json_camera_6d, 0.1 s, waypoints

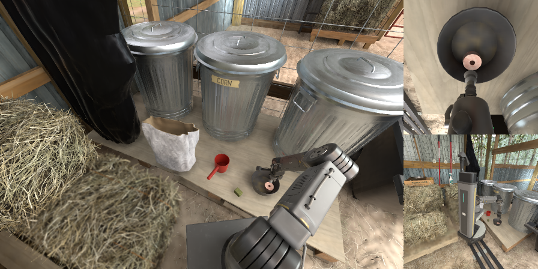R 407 276 1010, 2 64 77, 4 -77 64, 40. Base. Head -6 48. Camera 1038, 0 -67 -74
{"arm": {"position": [0.407, 0.276, 1.010], "rotation": [-0.999, -0.012, 0.041, 0.035, -0.769, 0.638], "gripper": 0.040}, "base": [0.000, 0.000, 0.000], "head": [-0.101, 0.840]}

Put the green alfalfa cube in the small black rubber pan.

{"arm": {"position": [0.370, 0.262, 0.985], "rotation": [-0.993, 0.114, -0.035, -0.111, -0.783, 0.611], "gripper": 0.040}, "base": [0.000, 0.000, 0.001], "head": [-0.095, 0.843]}
